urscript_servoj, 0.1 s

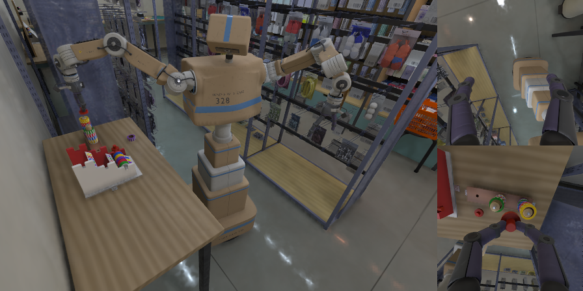R joints 37 138 -111 60 -46 62 -169, -189 -721 215, 1 0 -100, -94 -35 -1, 11, tips 0 -13 145, 0 15 146. L joints 130 21 -126 76 -81 39 -134, 453 279 234, 0 0 -100, 0 -100 0, 126, tips 0 75 146, 0 -74 147. Torso joints 497. Base. Camera 1016 -545 772, -71 37 -60, 42 90 5
servoj([0.6425, 2.4036, -1.9347, 1.0528, -0.8114, 1.0806, -2.9562]) # right
rq_move(232) # right
set_thumb([0.000, -0.013, 0.145]) # right
set_index([0.000, 0.015, 0.146]) # right
servoj([2.2638, 0.3689, -2.1930, 1.3220, -1.4121, 0.6823, -2.3331]) # left
rq_move(0) # left
set_thumb([0.000, 0.075, 0.146]) # left
set_index([0.000, -0.074, 0.147]) # left
set_torso([0.497])
set_base([0.000, 0.000, 0.0000])

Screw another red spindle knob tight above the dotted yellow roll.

servoj([0.6995, 2.3791, -2.1363, 0.9678, -0.6145, 1.1488, -2.9150]) # right
rq_move(255) # right
set_thumb([0.000, 0.006, 0.135]) # right
set_index([0.000, -0.015, 0.130]) # right
servoj([2.2645, 0.3675, -2.1941, 1.3198, -1.4127, 0.6835, -2.3345]) # left
set_base([0.000, 0.000, 0.0001])
